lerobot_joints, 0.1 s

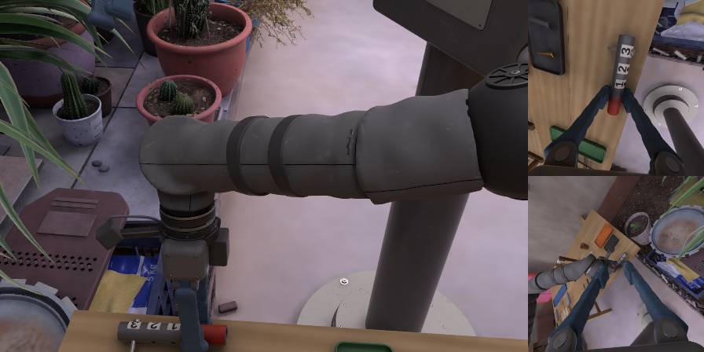R joints 83 50 -62 114 -114 74 32, 571 -90 345, 45 62 -64, 34 -79 -52, 30. L joints 91 23 -114 84 -126 89 5, 604 168 19, 14 23 -96, -52 -81 -26, 24. Camera 715 544 637, -36 -65 -67, -87 49 0
{"right_j1.pos": 82.8, "right_j2.pos": 50.3, "right_j3.pos": -62.2, "right_j4.pos": 114.1, "right_j5.pos": -114.2, "right_j6.pos": 74.2, "right_j7.pos": 32.0, "right_grip.pos": 24, "left_j1.pos": 90.8, "left_j2.pos": 23.3, "left_j3.pos": -113.7, "left_j4.pos": 83.6, "left_j5.pos": -126.4, "left_j6.pos": 88.9, "left_j7.pos": 5.4, "left_grip.pos": 19}

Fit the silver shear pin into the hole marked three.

{"right_j1.pos": 82.8, "right_j2.pos": 50.2, "right_j3.pos": -62.2, "right_j4.pos": 114.0, "right_j5.pos": -114.2, "right_j6.pos": 74.2, "right_j7.pos": 32.0, "right_grip.pos": 24, "left_j1.pos": 90.5, "left_j2.pos": 23.2, "left_j3.pos": -113.8, "left_j4.pos": 83.5, "left_j5.pos": -126.6, "left_j6.pos": 88.4, "left_j7.pos": 5.3, "left_grip.pos": 28}
